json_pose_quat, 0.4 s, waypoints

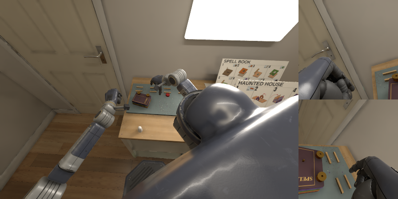R 433 -413 118, 14 -4 -99, 99 -9 14, 57, tips 15 -1 124, 15 97 126, 6 44 74, -10 40 66, -21 39 59. L 537 -193 122, 37 -49 -79, -75 35 -57, 0, tips 21 -44 80, 18 -46 124, 6 -43 74, -10 -40 66, -22 -39 60. Base. Head -41 52. Camera 90 -52 627, 46 -41 -79, -66 -75 0
{"right": {"position": [0.433, -0.413, 0.118], "rotation": [0.063, 0.738, 0.671, 0.038], "gripper": 0.057, "thumb": [0.015, -0.001, 0.124], "index": [0.015, 0.097, 0.126], "middle": [0.006, 0.044, 0.074], "ring": [-0.010, 0.040, 0.066], "little": [-0.021, 0.039, 0.059]}, "left": {"position": [0.537, -0.193, 0.122], "rotation": [0.041, -0.472, 0.819, -0.324], "gripper": 0.000, "thumb": [0.021, -0.044, 0.080], "index": [0.018, -0.046, 0.124], "middle": [0.006, -0.043, 0.074], "ring": [-0.010, -0.040, 0.066], "little": [-0.022, -0.039, 0.060]}, "base": [0.000, 0.000, 0.000], "head": [-0.720, 0.902]}

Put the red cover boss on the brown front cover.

{"right": {"position": [0.413, -0.457, 0.113], "rotation": [0.153, 0.590, 0.792, 0.013], "gripper": 0.030, "thumb": [0.016, 0.017, 0.107], "index": [0.015, 0.079, 0.109], "middle": [0.007, 0.043, 0.075], "little": [-0.022, 0.039, 0.059]}, "left": {"index": [0.017, -0.048, 0.125], "little": [-0.022, -0.039, 0.061]}, "head": [-0.719, 0.902]}
